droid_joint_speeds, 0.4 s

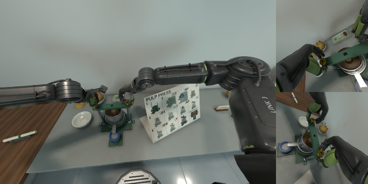R joints 103 27 -102 108 77 -49 37, 453 26 224, 0 0 -100, 62 79 0, 36, tips 15 21 124, 23 72 125, 6 72 125, -10 41 66, -22 39 60. L joints 111 54 -112 128 59 -75 90, 453 202 221, 0 0 -100, -99 -17 0, 36, tips 15 -22 124, 24 -72 125, 6 -72 125, -10 -40 66, -22 -39 60. Torso joints 448. Base. Camera 106 -6 623, 73 -6 -68, -8 -100 0

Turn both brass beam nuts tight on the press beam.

[-0.52, -0.04, 0.60, -0.56, 1.05, -0.40, -2.37, 0.62, 0.000, 0.000, 0.000, 0.000, 0.000, 0.000, 0.000, 0.000, 0.000, 0.000, 0.000, 0.000, 0.000, 0.000, 0.000, -0.09, -0.55, 0.06, -0.30, 0.39, -0.87, 1.42, 0.63, 0.000, 0.000, 0.000, 0.000, 0.000, 0.000, 0.000, 0.000, 0.000, 0.000, 0.000, 0.000, 0.000, 0.000, 0.000, 0.007, 0.000, 0.000, 0.000]
